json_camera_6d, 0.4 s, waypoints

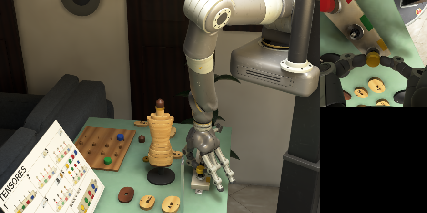R 143 227 1592, 1 89 45, 66 33 -67, 24, tips 0 -26 157, 30 118 162, 0 22 159, -30 118 162. Base. Camera 981, -1 -89 -45
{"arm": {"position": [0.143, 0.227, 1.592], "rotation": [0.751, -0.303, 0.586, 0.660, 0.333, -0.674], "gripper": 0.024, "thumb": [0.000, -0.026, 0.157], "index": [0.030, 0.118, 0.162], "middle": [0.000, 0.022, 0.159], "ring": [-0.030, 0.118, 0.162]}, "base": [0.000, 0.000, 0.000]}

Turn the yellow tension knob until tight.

{"arm": {"position": [0.143, 0.227, 1.592], "rotation": [0.998, -0.041, 0.049, 0.062, 0.454, -0.889], "gripper": 0.009, "thumb": [0.000, -0.017, 0.154], "index": [0.030, 0.103, 0.172], "middle": [0.000, 0.009, 0.153], "ring": [-0.030, 0.103, 0.173]}, "base": [0.000, 0.000, 0.000]}
